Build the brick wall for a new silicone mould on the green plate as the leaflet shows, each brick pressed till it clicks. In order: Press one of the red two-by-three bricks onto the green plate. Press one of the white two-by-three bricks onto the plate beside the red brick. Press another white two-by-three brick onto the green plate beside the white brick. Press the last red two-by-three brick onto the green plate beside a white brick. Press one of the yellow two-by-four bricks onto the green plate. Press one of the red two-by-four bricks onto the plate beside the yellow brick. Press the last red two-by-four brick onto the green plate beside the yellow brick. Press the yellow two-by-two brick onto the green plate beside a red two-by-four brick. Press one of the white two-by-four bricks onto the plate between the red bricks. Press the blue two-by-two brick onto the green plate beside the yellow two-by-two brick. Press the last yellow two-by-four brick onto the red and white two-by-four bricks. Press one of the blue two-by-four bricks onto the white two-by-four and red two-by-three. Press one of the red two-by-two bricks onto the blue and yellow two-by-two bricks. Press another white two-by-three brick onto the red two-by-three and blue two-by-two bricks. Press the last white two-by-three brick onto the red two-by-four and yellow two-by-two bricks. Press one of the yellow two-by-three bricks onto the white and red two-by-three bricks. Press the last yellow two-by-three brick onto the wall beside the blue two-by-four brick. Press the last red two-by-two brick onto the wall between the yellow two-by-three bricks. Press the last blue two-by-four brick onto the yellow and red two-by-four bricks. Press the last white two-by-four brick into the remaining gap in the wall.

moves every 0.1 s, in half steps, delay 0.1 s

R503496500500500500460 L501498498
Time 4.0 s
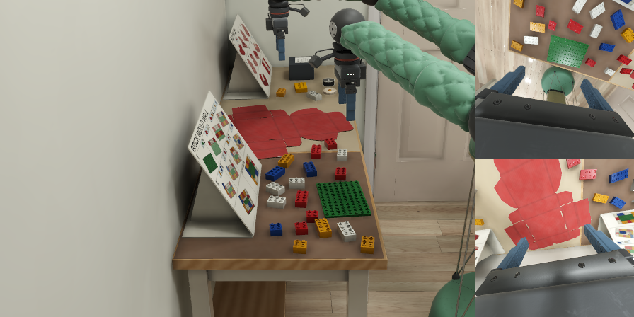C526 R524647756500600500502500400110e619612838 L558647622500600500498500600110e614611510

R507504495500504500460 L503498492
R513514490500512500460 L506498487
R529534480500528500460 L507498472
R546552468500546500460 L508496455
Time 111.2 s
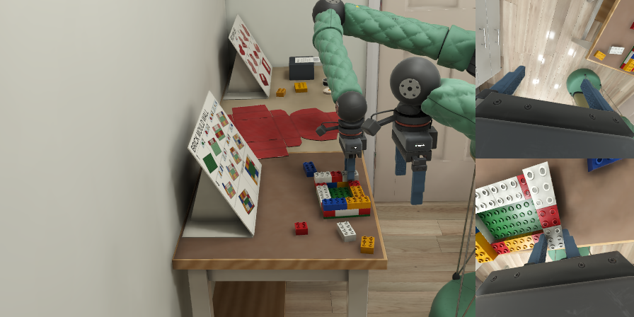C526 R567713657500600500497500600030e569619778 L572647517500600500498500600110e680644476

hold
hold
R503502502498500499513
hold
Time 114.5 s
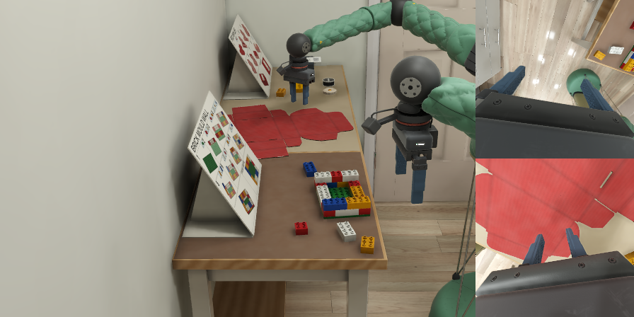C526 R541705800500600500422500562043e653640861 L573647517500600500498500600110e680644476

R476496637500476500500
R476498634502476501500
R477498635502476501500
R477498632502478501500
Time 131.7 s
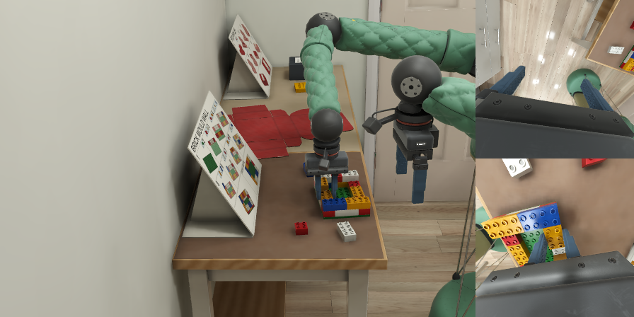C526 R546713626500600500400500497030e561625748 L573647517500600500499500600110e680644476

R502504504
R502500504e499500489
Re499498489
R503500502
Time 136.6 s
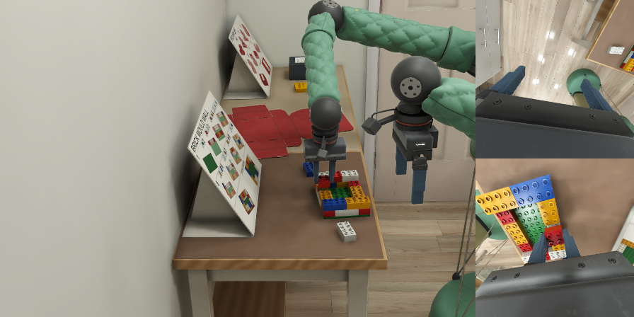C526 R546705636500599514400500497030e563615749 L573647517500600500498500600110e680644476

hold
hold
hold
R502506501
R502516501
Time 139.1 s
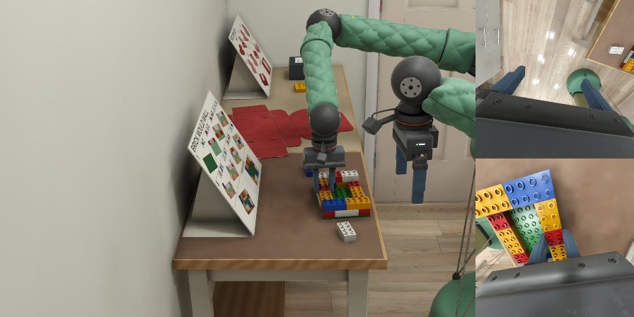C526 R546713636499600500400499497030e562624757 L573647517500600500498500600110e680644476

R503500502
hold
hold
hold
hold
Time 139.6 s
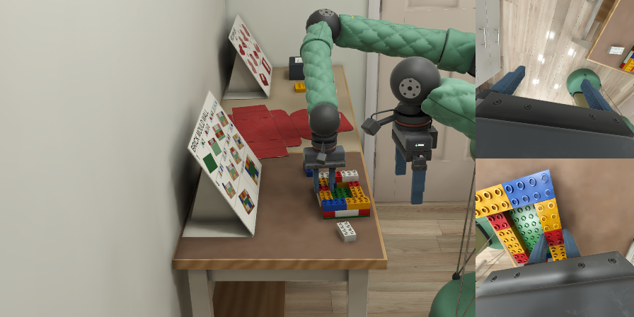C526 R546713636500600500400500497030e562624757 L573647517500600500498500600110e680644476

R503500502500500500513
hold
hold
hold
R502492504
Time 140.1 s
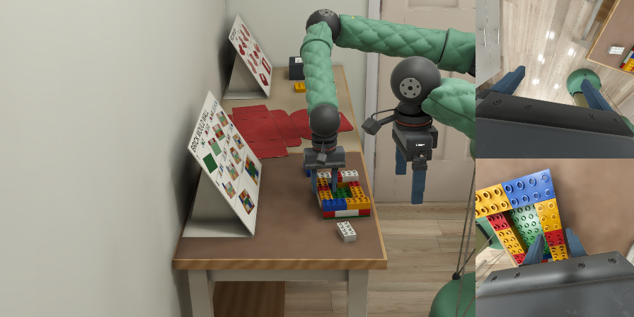C526 R546714636500600500400500497043e562624757 L573647517500600500498500600110e680644476

R500468516
R498448532500498500500e510478523
R495452565e517480552
R494470592500496500500e523492577
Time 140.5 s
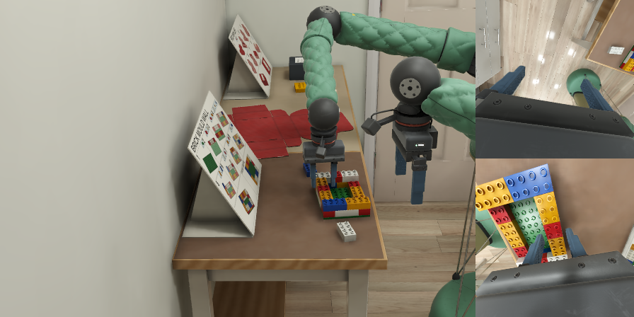C526 R546707640500600500400500496043e565620765 L573647517500600500499500600110e680644476

R489486611500496500500e528504591
R489494614500494500500e531508593
R490498612500494500500e533512590
R491500608e534514583
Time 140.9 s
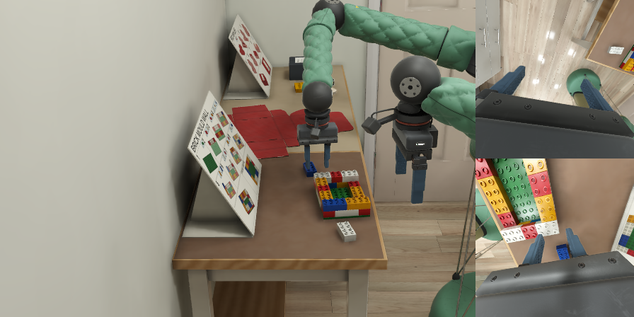C526 R543705663499600500400499493043e573620786 L573647517500600500498500600110e680644476

R493514596501496498500e529520569
R493530579e522526553
R496550550e508534529
R497558526500498500500e495536506
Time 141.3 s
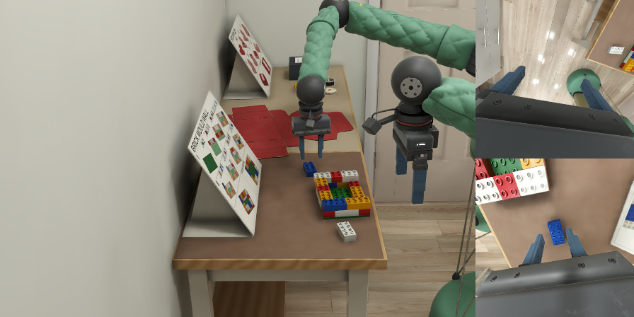C526 R541709682500600500400500490043e578624800 L573647517500600500498500600110e680644476

R500550510
R502534504
R504518501
hold
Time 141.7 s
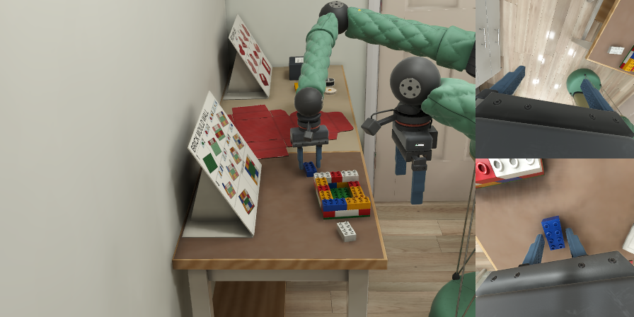C526 R541719684500600500401500490043e578629800 L573647517500600500499500600110e680644476

hold
hold
R500496503500500500460
R500496503500500500460
R502498501500500500460
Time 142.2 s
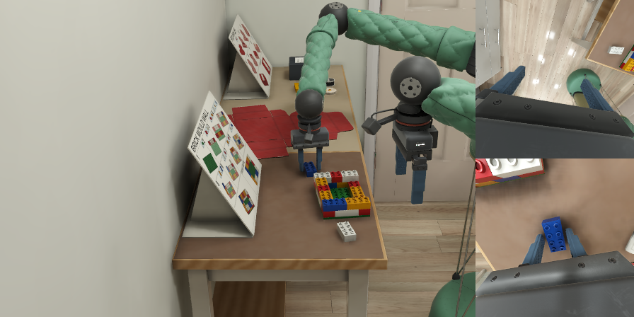C526 R541719684500600500401500490040e578628800 L573647517500600500499500600110e680644476

R502498501500500500469
hold
R502498501
R507482495
R514454486
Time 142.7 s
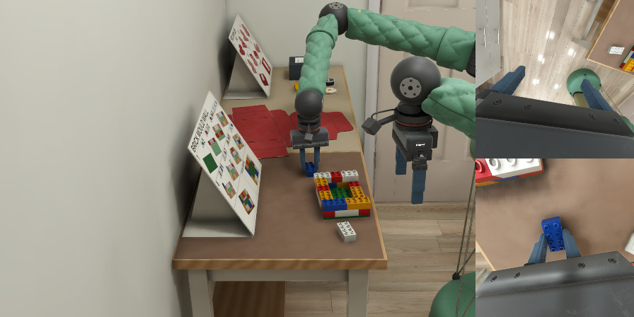C526 R541719684500600500401500490030e578628800 L573647517500600500498500600110e680644476

R530432462499502502500
R548430436500504500500e481460449
R563446417500504500500e472464429
R568472411500504500500e467478420
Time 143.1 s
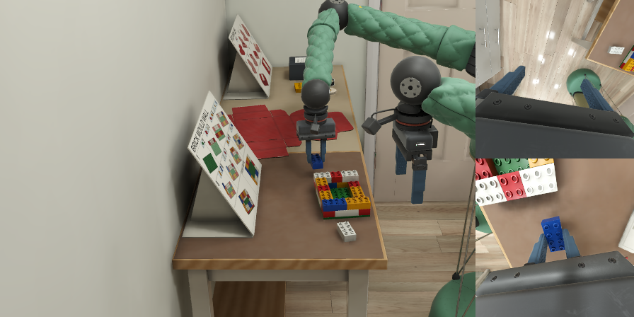C526 R548707674500600500400500491030e575620791 L573647517500600500498500600110e680644476

R569494409500506500500e463492415
R569498409500506500500e464494410
R567498415498504499500e468496411
R556496429498504499500
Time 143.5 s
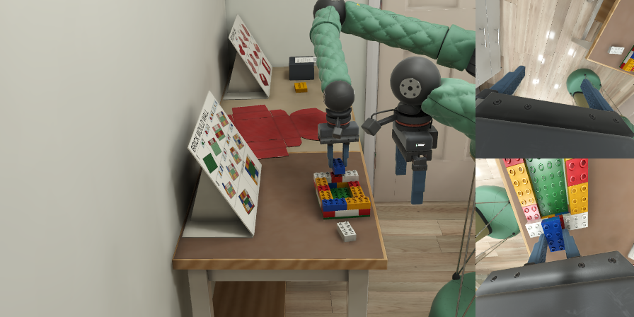C526 R562705654500600501400500495030e569617774 L572647517500600500499500600110e680644476

R541500448
R524504470
R512506489
hold
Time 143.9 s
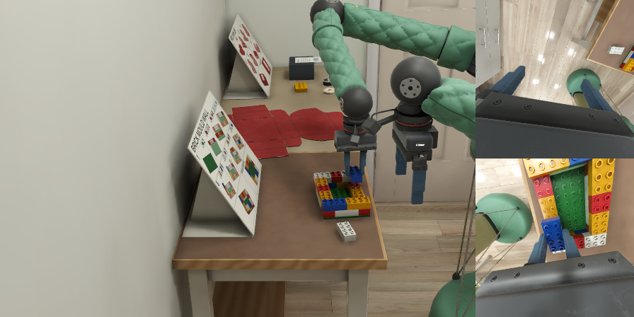C526 R570706645500600500400500496030e566617766 L573647517500600500499500600110e680644476

hold
hold
R502508501
R502518504
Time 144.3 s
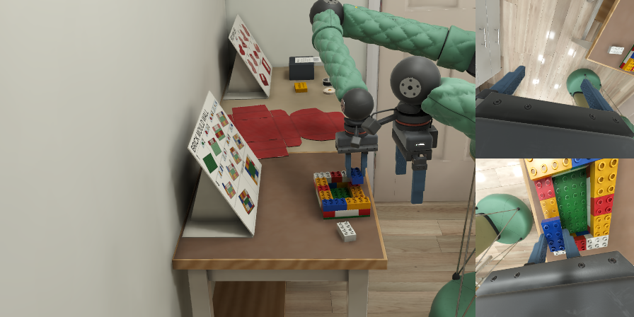C526 R570706644500600500400500496030e566617766 L573647517500600500498500600110e680644476

R501522506
R501518506
R502514504
R502512504
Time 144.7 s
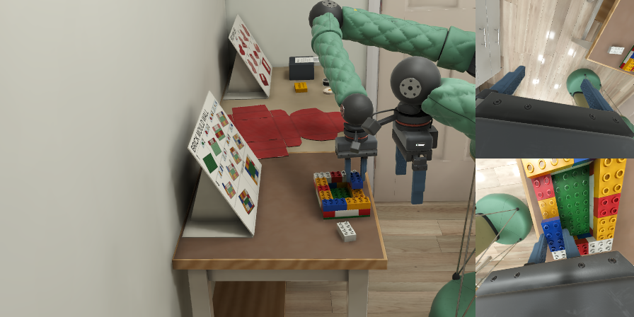C526 R570711645500600500400500497030e565620766 L573647517500600500498500600110e680644476

R502520501
R502530501
R502532501
R502526501500500500500
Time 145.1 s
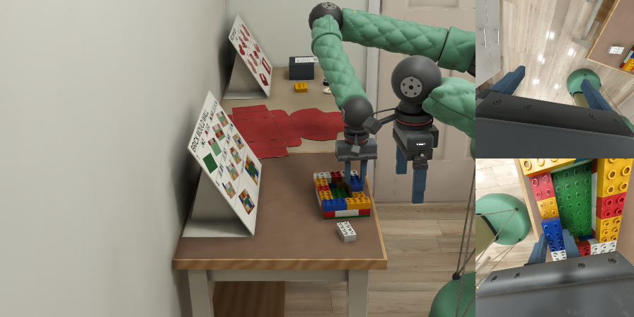C526 R570713645500600500400500496030e565621766 L573646517500600500499500600110e680644476

R502514501
R502502501
R502500501
hold
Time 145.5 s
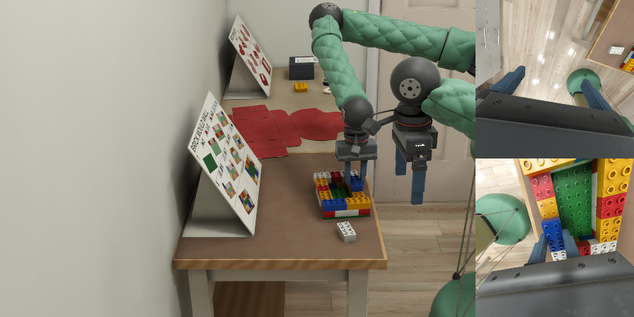C526 R570713645500600500400500497030e565621766 L572647517500600500498500600110e680644476

hold
hold
R503500502500500500513
hold
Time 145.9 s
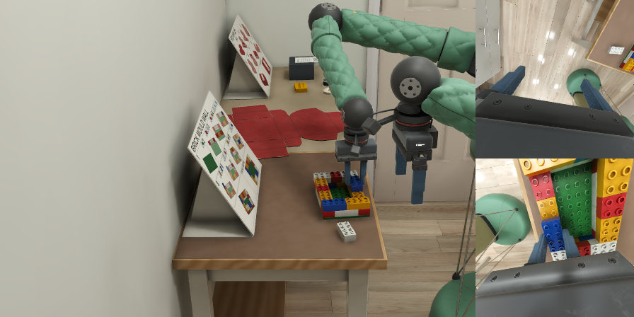C526 R570713645500600500400500497030e565621766 L573647517500600500498500600110e680644476

hold
hold
R502494501
R503480500e500488490
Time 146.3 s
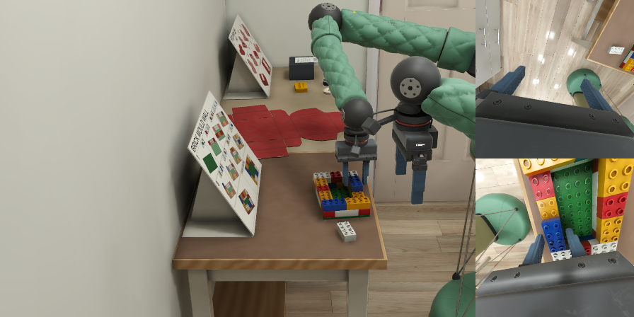C526 R570713645500600500400500497043e565621766 L573647517500600500498500600110e680644476

R501466493
R492456468500498500500
R484460439500494500500
R477472413500492500500
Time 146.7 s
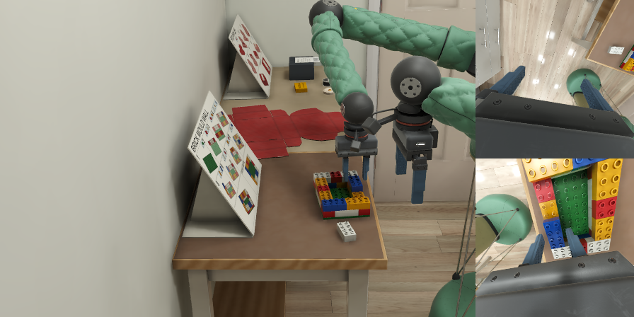C526 R568707640500600500400500495043e565617760 L573647517500600500498500600110e680644476

R474490398499492502500
R472500391499492502500e481518388
R470504390499492502500e485520384
R472512394499492502500e488530386
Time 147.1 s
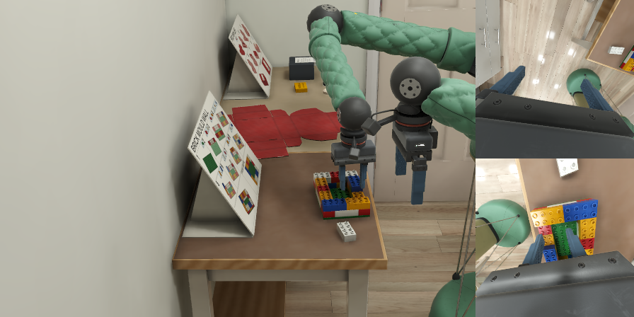C526 R562705618500600501401500489043e561619738 L572647517500600500498500600110e680644476

R472522394499492502500e491540386
R475532409499494502500e495542397
R480534425499494502500
R488532454
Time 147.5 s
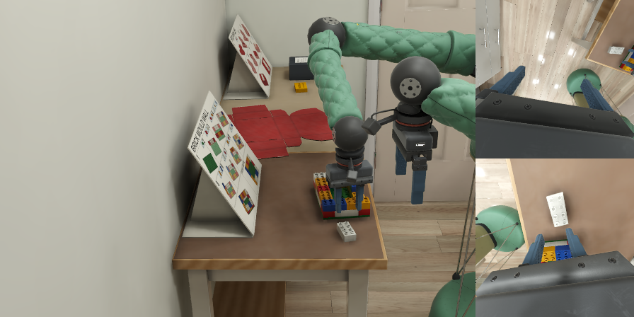C526 R557711597500600501401500484043e560625719 L573647517500600500499500600110e680644476

R495530478
R498528493
R501528498
R502518501
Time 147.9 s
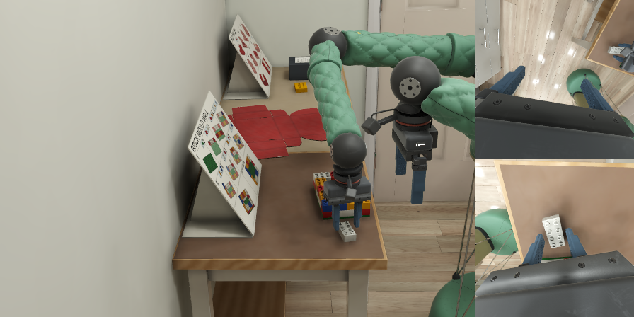C526 R555718592500600500401500483043e560630714 L573647517500600500499500600110e680644476

hold
hold
hold
R502496504500500500460
R502496504500500500460
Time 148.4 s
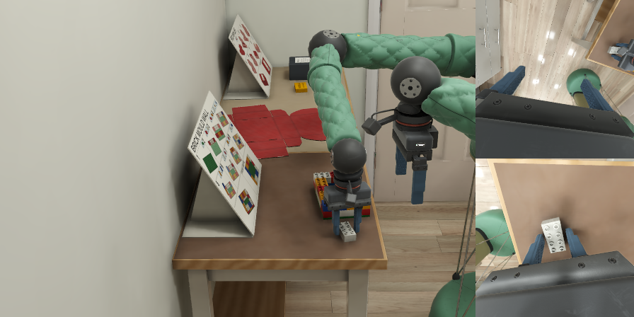C526 R555719592500600500401500483043e560630714 L573647517500600500498500600110e680644476

R502496501500500500460
R502498501500500500460
hold
hold
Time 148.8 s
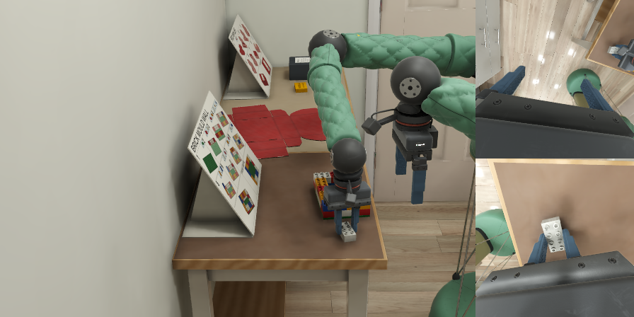C526 R555719592500600500401500483030e560630715 L573647517500600500498500600110e680644476

R505482509
R511454522500502500500
R520426549503506500500
R533416580506508499500
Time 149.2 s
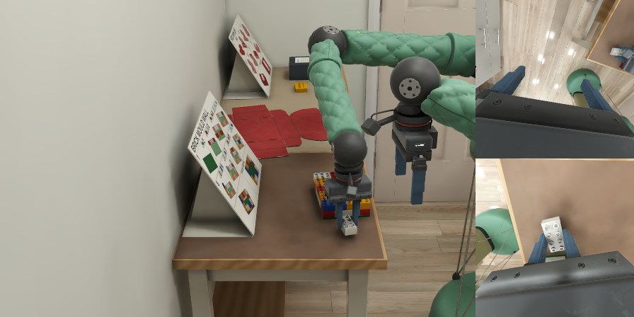C526 R557712597500600501401500485030e560625720 L572647517500600500499500600110e680644476

R544428606507510501500
R549462615509512502500e509458579
R545490607508512499500e508474570
R538500594508510499500
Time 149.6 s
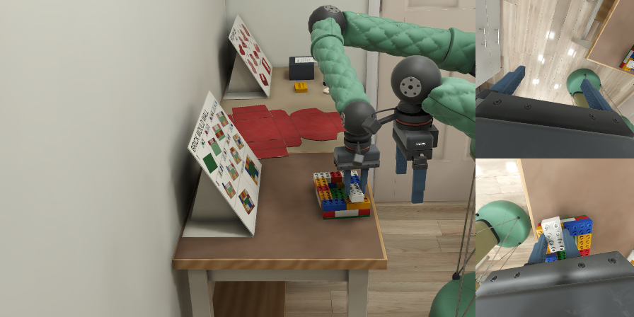C526 R566702619499600506400499493030e563615738 L573647517500600500498500600110e680644476

R529506569506508499500
R517514539
R511516519503502500500
R504508508
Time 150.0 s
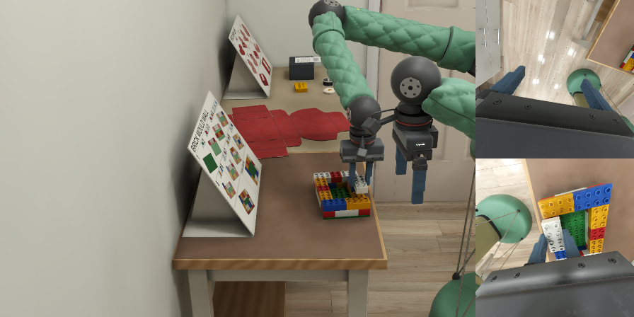C526 R570705628499600509400500496030e563614745 L573647517500600500498500600110e680644476

hold
hold
hold
R503500502
R502504504
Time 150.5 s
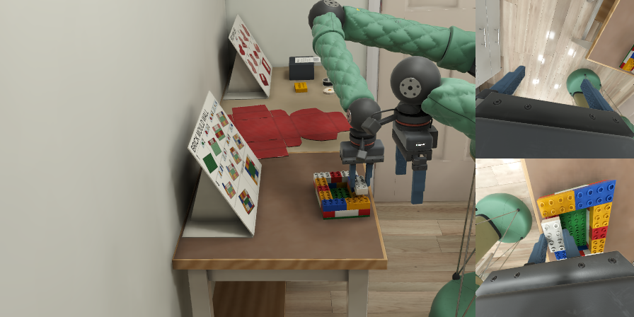C526 R570706629499600509400500497030e563614745 L573647517500600500499500600110e680644476

R500508503
R502510501
R503506500
R503502500497500500500
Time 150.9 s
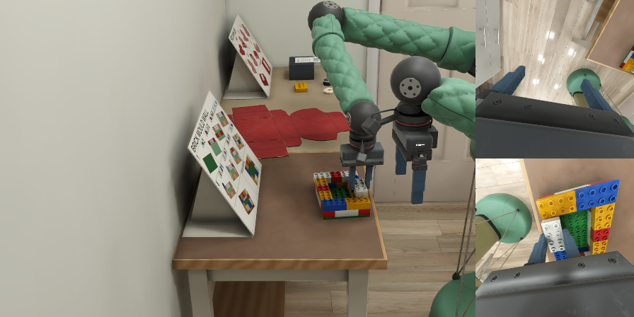C526 R570708629499600509400500497030e563615745 L573647517500600500498500600110e680644476

R502504501490500500500
R502508501483500499500
R500504503486500499500
hold
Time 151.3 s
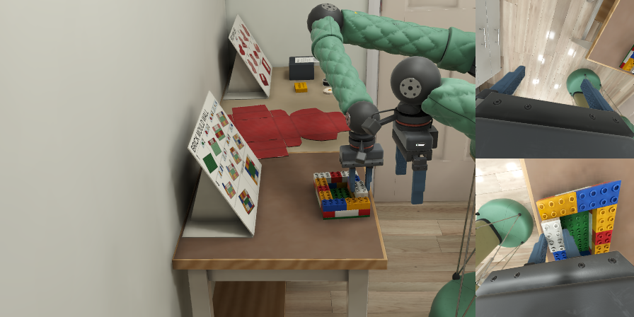C526 R570710629500600500400500497030e562619750 L573647517500600500498500600110e680644476

hold
hold
hold
R503498502
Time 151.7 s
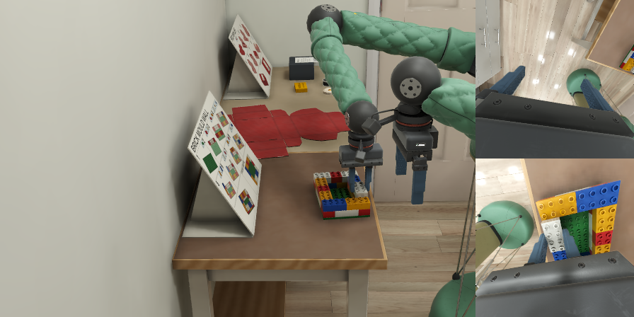C526 R570709629500600500400500497030e562619750 L573647517500600500498500600110e680644476

hold
R503504502
R502510501
R503512500
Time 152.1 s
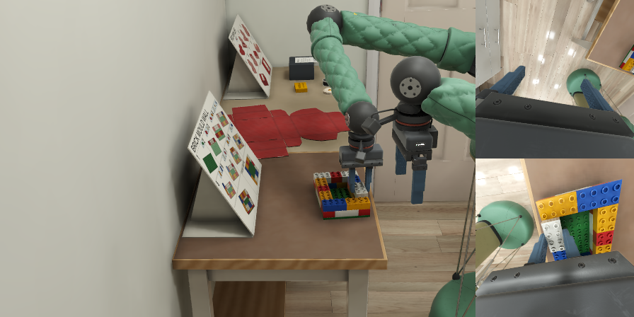C526 R570711629500600500400500497030e562620750 L573647517500600500499500600110e680644476

R502512501
R502520501
R502528501
R502530501
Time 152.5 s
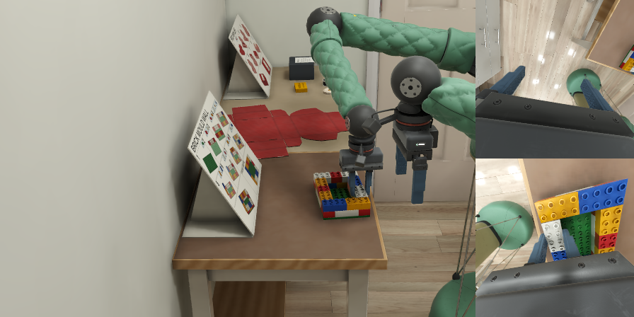C526 R570713629500600500400500497031e562621749 L573647517500600500499500600110e680644476

hold
R503514502
R503504502e498506496
R503500502e499502494
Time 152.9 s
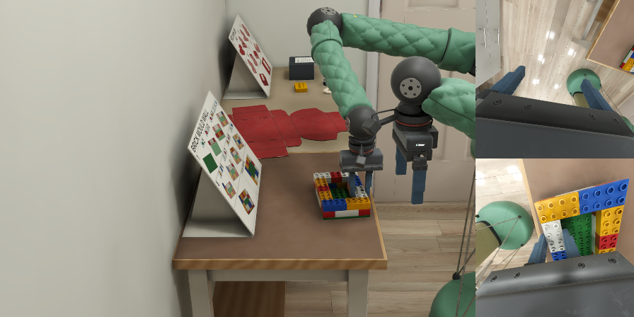C526 R570713629500600500400500497030e562621749 L572647517500600500498500600110e680644476

hold
hold
hold
R502500501500500500513
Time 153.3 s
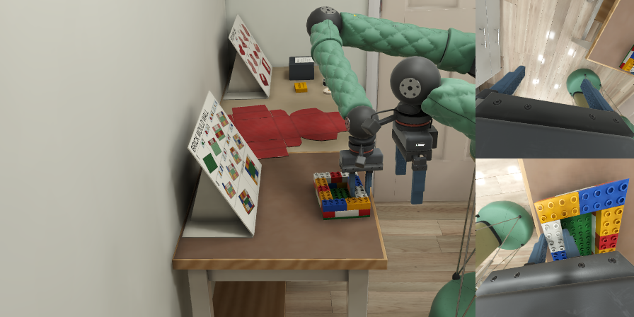C526 R570713629500600500400500497030e562620749 L573647517500600500498500600110e680644476

hold
hold
hold
R502492504
R503470515
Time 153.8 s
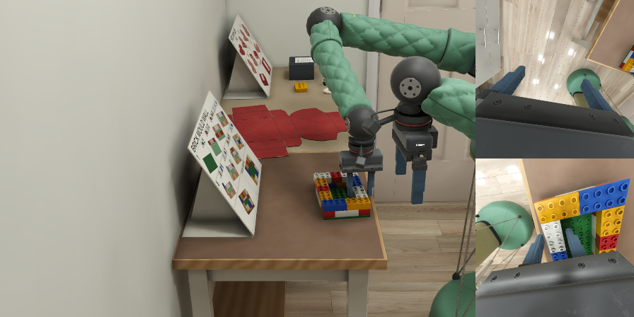C526 R570713628500600500400500497043e562620749 L573647517500600500498500600110e680644476

R502442532
R500412561
R498394590e533452593
R500410607e539460608
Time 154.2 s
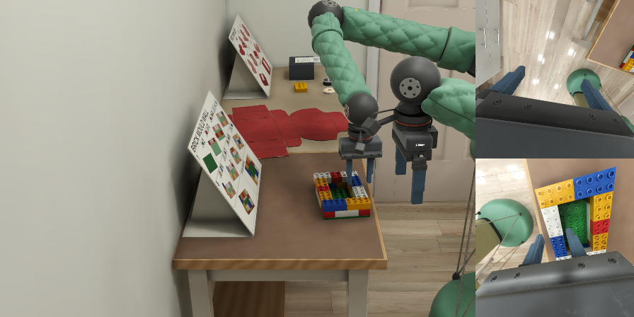C526 R570700638500600500400500497043e567612764 L573647517500600500499500600110e680644476

R499440611e539480605
R497472610e538500604
R497488610e539510599
R498498608e541516599
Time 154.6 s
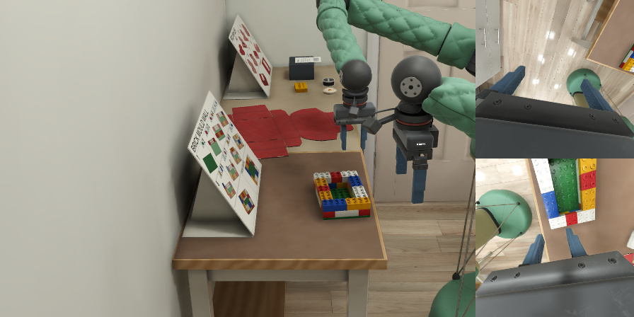C526 R569689661499600500400499496043e577609788 L573647517500600500498500600110e680644476

R498498606e543518593
R499498594e542518582
R499498578e536516564
R500500551e521512537
